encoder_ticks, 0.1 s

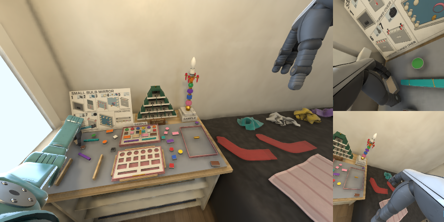R joints 134 17 -75 86 -92 105 -111, 470 -46 1298, 0 0 -100, 100 0 0, 96, tips 15 -12 123, 21 106 124, 4 106 125. L joints 24 50 23 48 3 -64 36, 332 797 794, -20 7 -98, -23 -97 -2, 58, tips 15 -10 124, 21 -83 125, 4 -84 125. Torso joints 286. Base. Head 29 33. Camera 154 44 1361, 73 41 -54, 49 -87 0
3571,2240,1197,3026,997,3241,780,96,15,-12,123,21,106,124,4,106,125,2321,2616,2314,2592,2081,1325,2461,58,15,-10,124,21,-83,125,4,-84,125,286,0,0,2048,2383,2422

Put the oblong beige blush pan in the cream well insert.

3571,2240,1197,3026,997,3241,780,96,15,-12,123,21,106,124,4,106,125,2325,2616,2312,2589,2076,1322,2466,50,15,-15,124,21,-78,125,4,-79,125,286,0,0,2048,2383,2422
